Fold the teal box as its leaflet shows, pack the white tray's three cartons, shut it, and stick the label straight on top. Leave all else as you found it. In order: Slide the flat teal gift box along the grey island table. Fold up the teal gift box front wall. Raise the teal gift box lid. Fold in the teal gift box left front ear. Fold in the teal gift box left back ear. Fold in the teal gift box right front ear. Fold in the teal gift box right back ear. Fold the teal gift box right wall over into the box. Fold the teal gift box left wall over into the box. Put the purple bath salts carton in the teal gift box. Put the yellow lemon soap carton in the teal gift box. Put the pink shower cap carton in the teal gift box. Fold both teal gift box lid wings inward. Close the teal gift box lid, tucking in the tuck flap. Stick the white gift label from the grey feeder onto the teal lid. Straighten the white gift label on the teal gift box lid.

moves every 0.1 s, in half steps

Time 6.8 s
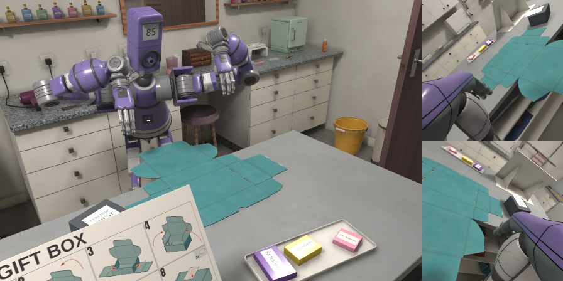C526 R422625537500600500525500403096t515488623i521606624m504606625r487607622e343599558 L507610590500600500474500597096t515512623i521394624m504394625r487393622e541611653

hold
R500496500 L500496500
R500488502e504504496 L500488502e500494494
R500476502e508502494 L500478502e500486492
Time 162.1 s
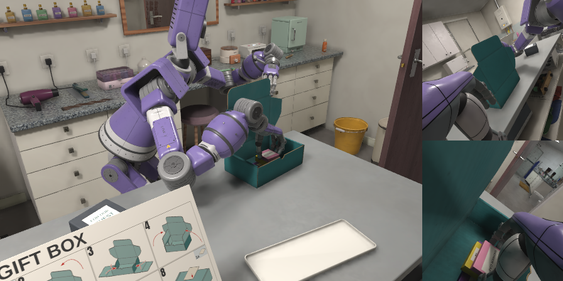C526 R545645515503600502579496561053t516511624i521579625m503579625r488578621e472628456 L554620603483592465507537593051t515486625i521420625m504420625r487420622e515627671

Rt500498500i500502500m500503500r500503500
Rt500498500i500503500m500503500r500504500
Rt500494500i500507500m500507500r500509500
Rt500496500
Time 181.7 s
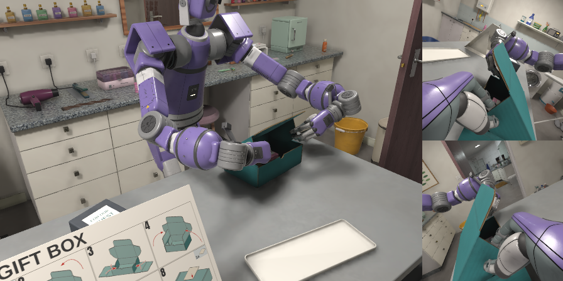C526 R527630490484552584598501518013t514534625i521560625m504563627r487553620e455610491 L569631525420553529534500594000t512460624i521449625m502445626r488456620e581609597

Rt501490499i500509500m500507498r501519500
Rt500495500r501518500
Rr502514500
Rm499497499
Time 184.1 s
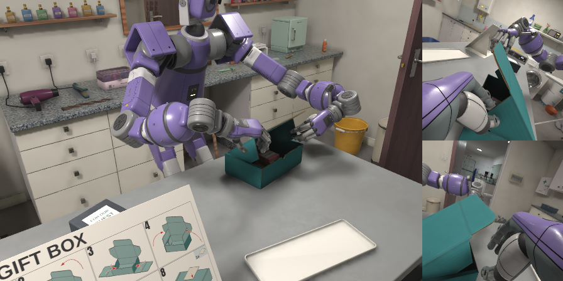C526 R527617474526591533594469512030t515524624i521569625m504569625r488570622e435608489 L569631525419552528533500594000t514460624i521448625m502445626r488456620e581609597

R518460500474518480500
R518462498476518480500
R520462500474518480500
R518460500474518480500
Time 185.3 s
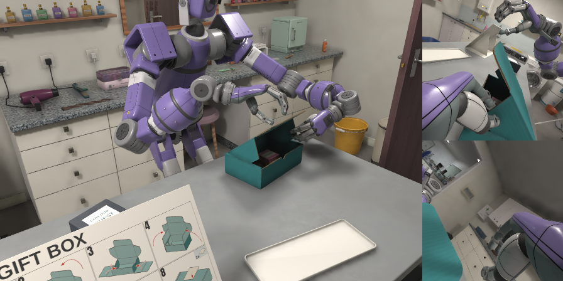C526 R545595477564570468574433505030t515524624i521569625m504569625r488570622e434618496 L569631525420553528533500594000t514459624i522448625m503445626r488456620e581609597

R579506567480514484500
R581508571480514486500
R581508573480514486500
R579508571480514486500e583544585
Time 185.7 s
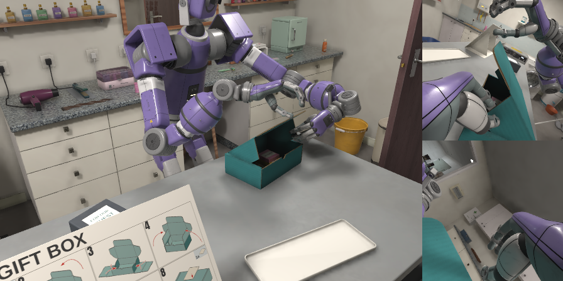C526 R562596492568557453567426507030t515524624i521569625m504569625r488570622e453631511 L569631525420552528533500594000t514460624i522448625m503445626r488456620e581609597

R567508561484512488500e561526565
R549506545488508492500e539512541
R528502524492504494500e522504518
R512502508496502498500
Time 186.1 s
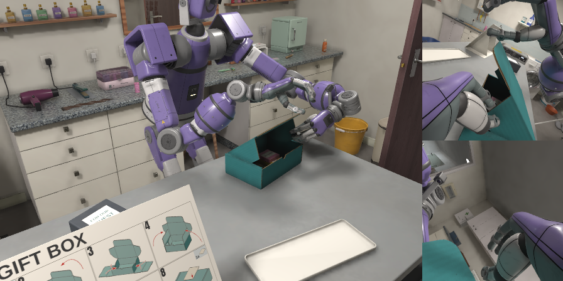C526 R571596500568550446564423510030t515524624i521569625m504569625r488570622e462634521 L569631525420552528533500594000t514460624i522448625m503445626r488456620e581609597

R502502500
hold
R500502500t500501500i500499500m500498500r500497500
R506514504500492500500t500504500i500496500m500496500r500494500e486494482
R512528508500486500500m500496500e476488466
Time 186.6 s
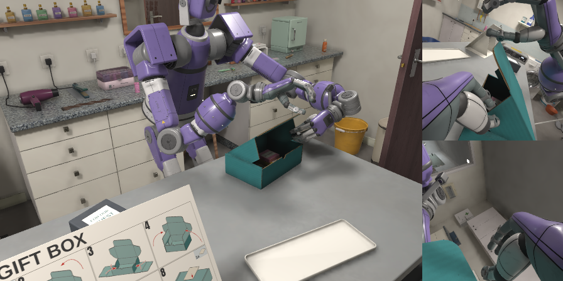C526 R572597501569549446563423511027t515525624i521568625m504567625r488567622e462634520 L569631525420552528533500594000t514460624i522448625m503445626r488456620e581609597

R514534502500488500500t500504500i500496500m500496500e478490472
R512536496t500504500
R512538492t501505499i500497499
R510542490t503513497i499492498m501496499
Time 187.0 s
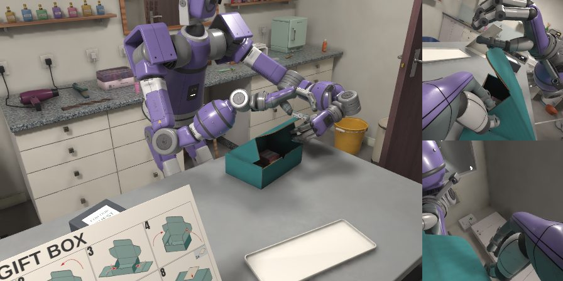C526 R574604501571549450563423515016t513533623i521563625m504563625r488564622e459633517 L569631525420552528533500594000t514460624i521449625m503445626r488456620e581609597

R508542492t504516495i499489497m501494498
R506540494t502493502i500502501m500501500
R504528498t502483505
Rt502479506
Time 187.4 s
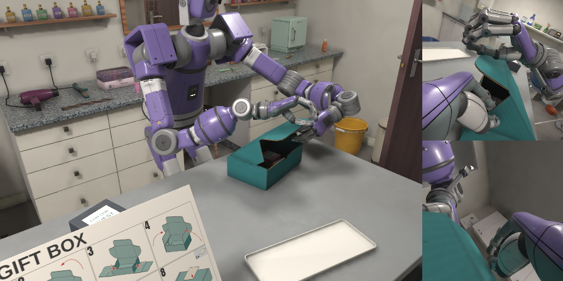C526 R576611499572549450563423515007t514539622i521561625m504562624r488564622e458635520 L569631525419552528533500595000t514460624i521448625m503446626r488456620e581609597

R498498500t503483504
R496488500t502487502
R498488500t502490501
hold
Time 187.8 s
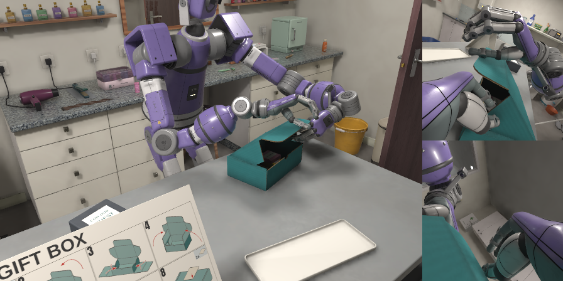C526 R576609499572549450563423514022t515527625i521563625m504563625r488564622e458635519 L569631525419552528533500595000t514460624i521448625m503446626r488456620e581609597

Rt501495500
Rt501497500
Rt501498500 Lt511480492i498511496m502513492
Rt500499500 Lt504492497i499504498m501505497
Rt500499500 Lt500501500i501500500m500499500
Rt500500501 Li501499500r500498500
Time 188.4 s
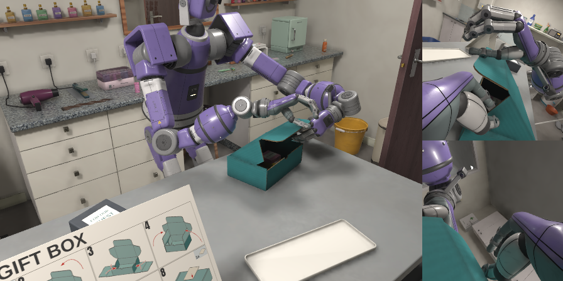C526 R576609500572549450563423514021t515527625i521563625m504563625r488564622e458635519 L569631525419552528533500595000t513461624i521447625m503444626r488456620e581609597

Lt501502500i501498500m500499500r500497500
Rt500500501 Lt501502500i500498499m500498499r500497500
Rt501500500 Lt502505500i500494499m500495499r499492501
Rt501501499 Lt501510500i500489500m500490499r498477503
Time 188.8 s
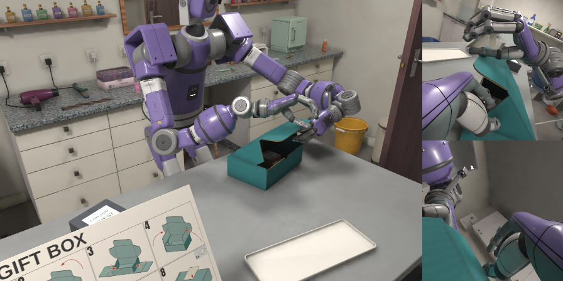C526 R576609499571549450563424514020t515529625i521563625m504563625r488564622e458635519 L569631525420553527532500595006t514464624i522444625m503441626r488452620e581609597

Lt501515501i500485501m501487500r499475502
Lt501517500i499483500m500487499r501469499
Lt501518500i499482500m501483500r502480499
Lt500518500i500482500m501483500r501483500
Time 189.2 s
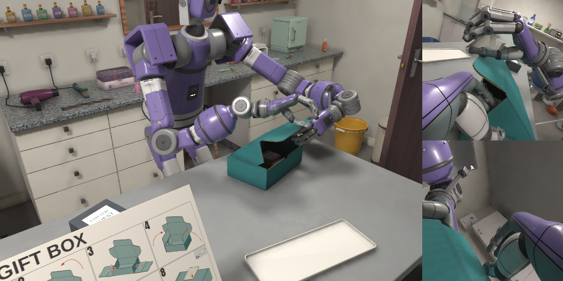C526 R576609499571549450563424514017t515531624i521563625m504563625r488564622e458635519 L569631525420553527532500595038t515480624i521427625m503427625r487422621e581609597

Lt500519500i500482500m501482500r500487501
Lt500518500i500484500m500483500r499488500
Lt500514500i500487500m500486500r500489500
Li500492500r500492500
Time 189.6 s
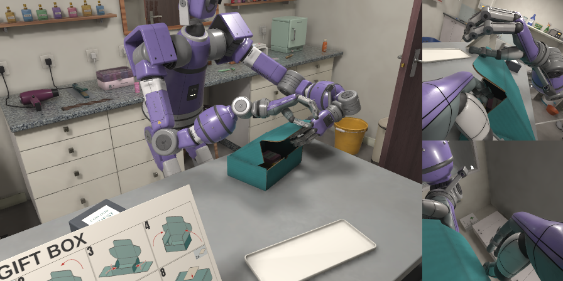C526 R576609499571549450563424514017t515531624i521563625m504563625r488564622e458635519 L569631525420553527532500595089t515505624i521402626m504402625r488402621e581609597

Lr500495500
Rt501498501
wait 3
Rt502498500 L504500498500498500500
L508500496500492500500
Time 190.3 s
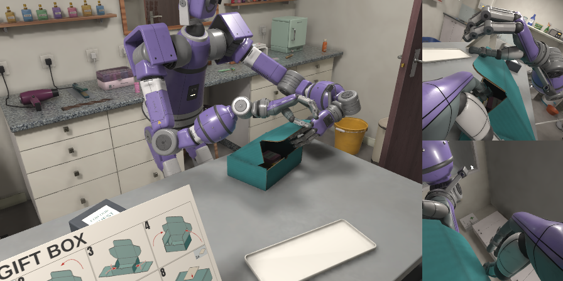C526 R576609499571549450563424514018t515530625i521563625m504563625r488564622e458635519 L569631525420553527532500595095t515508624i521398626m504398625r488398621e581609597

L522500486500484500500
L538500479500476498500
L546496487496474494500
L546494507490476486500
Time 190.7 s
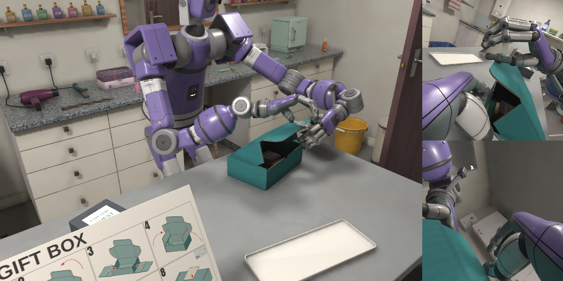C526 R576609499571549450563424514018t515530624i521563625m504563625r488564622e458635519 L575631522417554517520500598095t515508624i521398626m504398625r488398621e582608599

L536490522484486478500
L524488532480498472500
L514488534480506468500
L510488536478506468500
